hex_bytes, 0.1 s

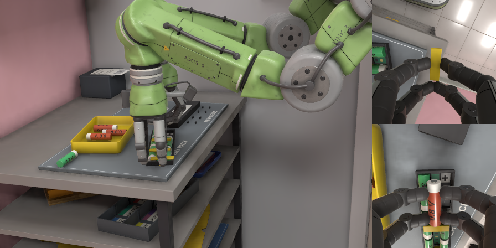R -79 377 1118, 0 100 0, 100 0 0, 11, tips 18 -13 130, 18 14 130, -18 14 130, -18 -13 129. L -82 363 877, 1 100 0, 0 0 -100, 7, tips 18 13 146, 18 -10 146, -18 -5 146, -18 5 145. Base. Camera 425, -2 32 95, 100 5 0

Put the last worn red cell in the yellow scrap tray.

800800800800800800FFF7FF80D8008007F37F38007F37F380080D800800800800800800800FFF800800800800800800800800800800800800800800800
